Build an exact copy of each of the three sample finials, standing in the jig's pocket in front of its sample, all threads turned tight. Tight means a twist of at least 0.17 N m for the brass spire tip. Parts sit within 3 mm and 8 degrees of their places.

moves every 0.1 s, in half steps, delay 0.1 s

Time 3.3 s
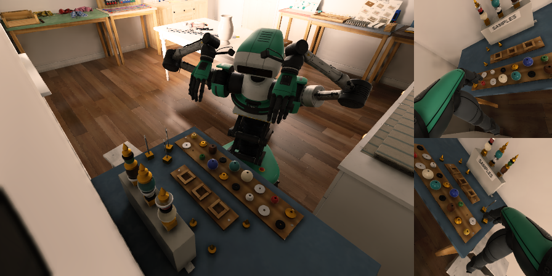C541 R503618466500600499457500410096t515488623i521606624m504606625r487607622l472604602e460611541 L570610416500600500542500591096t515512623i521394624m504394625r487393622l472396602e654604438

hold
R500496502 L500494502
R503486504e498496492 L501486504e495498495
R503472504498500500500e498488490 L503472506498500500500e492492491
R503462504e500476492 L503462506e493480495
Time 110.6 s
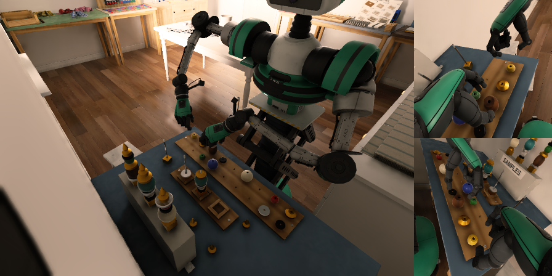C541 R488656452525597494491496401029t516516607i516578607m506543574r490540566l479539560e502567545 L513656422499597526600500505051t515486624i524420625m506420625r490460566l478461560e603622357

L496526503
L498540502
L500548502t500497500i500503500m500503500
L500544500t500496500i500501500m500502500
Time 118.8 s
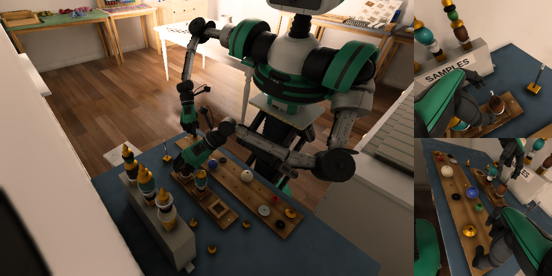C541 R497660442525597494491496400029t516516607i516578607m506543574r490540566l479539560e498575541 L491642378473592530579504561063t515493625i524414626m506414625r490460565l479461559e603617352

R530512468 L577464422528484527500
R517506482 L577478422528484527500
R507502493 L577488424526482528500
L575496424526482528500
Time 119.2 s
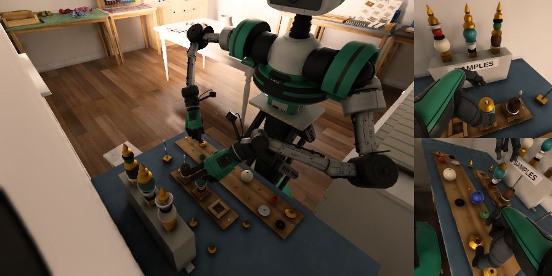C541 R501662437525597494491496400029t516516607i516578607m506543574r490540566l479539560e496579539 L505635363453578541571506570064t515493625i524414626m506414625r490460566l479461560e629616348

L575504424528482527500
L577510422528482527500e611448503
L577516422528482527500
L578522422526484528500
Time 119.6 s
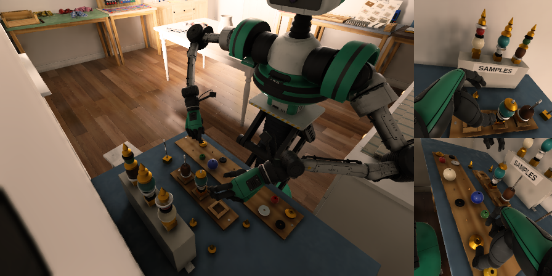C541 R501662437525597494491496401029t516516607i516578607m506543574r490540566l479539560e496579539 L520636348434559546561505579064t515493625i524414626m506414625r490460566l479461560e651606349

L580530419525484526500
L577536424523484524500
L565540434520486521500
L546540454513490516500
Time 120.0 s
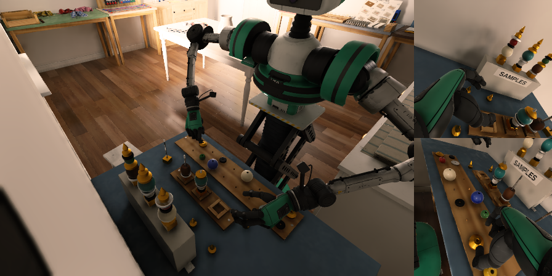C541 R501662437525597494491496401029t516516607i516578607m506543574r490540566l479539560e496579539 L534642334421540547552501586064t515493625i524414626m506414625r490460566l479461560e662598351

L527534472508494509500
L512524488505496505500
L503512495
hold
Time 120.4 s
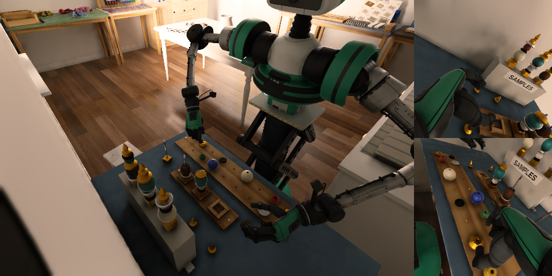C541 R501662437525597494491496400029t516516607i516578607m506543574r490540566l479539560e496579539 L538647330418534546549500587064t515493625i524414626m506414625r490460566l479461560e662598351

hold
hold
R502514500
R502528500
R502544502
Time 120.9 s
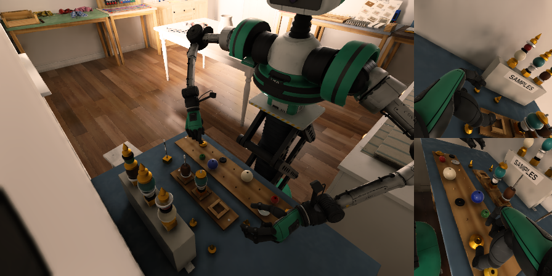C541 R501665437525597494491496400029t516516607i516578607m506543574r490540566l479539560e496581538 L538647330418534546549500587064t515493625i524414626m506414625r490460566l479461560e662598351

R500550502t500502500i500497500
R502544502502498500500i500498500
R500530500t501507499i501494499m500500498r500500498l500500498
R500514500500500500500t500502500i500499500m500501500r500500501l501500500
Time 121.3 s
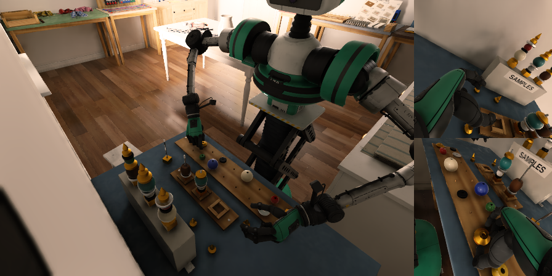C541 R501673437526596495492497400025t516519607i516575607m506543574r490540565l479539559e495586536 L538647330418534546549500587064t515493625i524414626m506414625r490460566l479461560e662598351

Rt501505499i501495499m500500499r500500499l500500499
Rt501499500i500501500m500500501r500500501l500500501
Rt500500501i500498500
Rt500502501i500496501
Rt500503501
